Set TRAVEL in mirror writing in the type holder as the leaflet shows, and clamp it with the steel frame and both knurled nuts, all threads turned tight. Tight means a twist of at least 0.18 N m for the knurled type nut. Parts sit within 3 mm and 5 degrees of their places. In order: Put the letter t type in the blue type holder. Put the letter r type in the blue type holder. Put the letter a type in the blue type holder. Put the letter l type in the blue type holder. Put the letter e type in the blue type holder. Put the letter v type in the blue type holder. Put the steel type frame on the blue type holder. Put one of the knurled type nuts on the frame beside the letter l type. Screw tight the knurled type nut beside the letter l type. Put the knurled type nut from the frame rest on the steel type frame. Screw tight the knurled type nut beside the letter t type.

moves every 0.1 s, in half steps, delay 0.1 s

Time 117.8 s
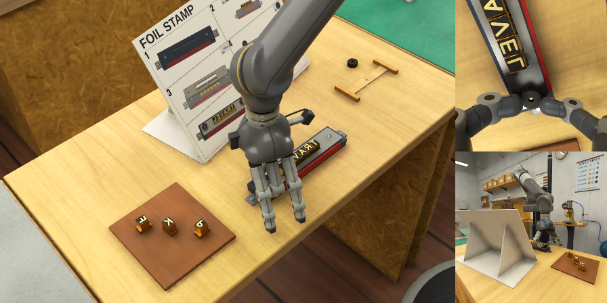C546 R506716435499600500519500402018t500478657i530605671m500520659r470606671e577585467

R504506502499544498500
R501506502500516497500i500496502r500494503
Rr500494502
hold
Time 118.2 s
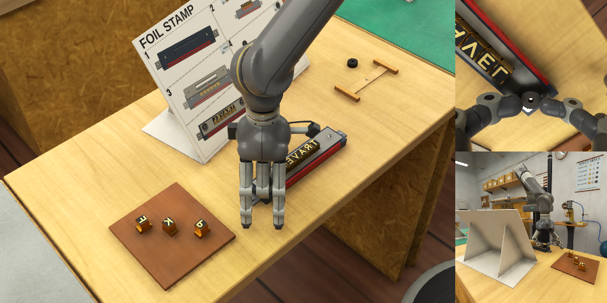C546 R506716435500600500492500400018t500478657i530598675m500520659r470598675e576584464

R503508500500502500500
R503508500500516500500i500499500m500481491
R503508500500528500500
R503508500500520500500
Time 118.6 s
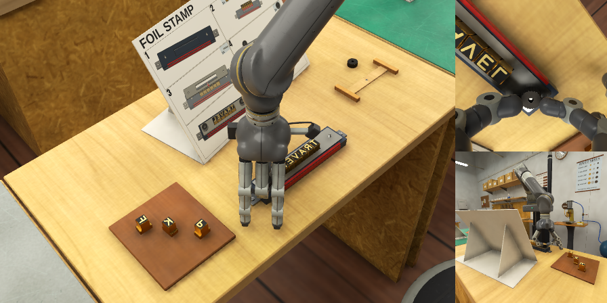C546 R506716435499600500484500401018t500478657i530596676m500520659r470594676e576583463

Ri500498500
hold
hold
R504506499499506498500t500513493m500479489
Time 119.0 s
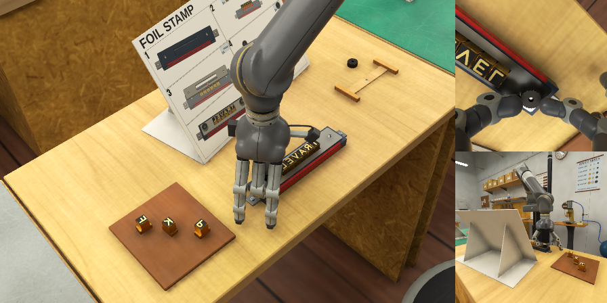C546 R506716435499600500478500402018t500478657i530594676m500520659r470594676e576582463

R506506500499510498500
R504506499502510499500
R504506499502512499500
R503506500500514500500
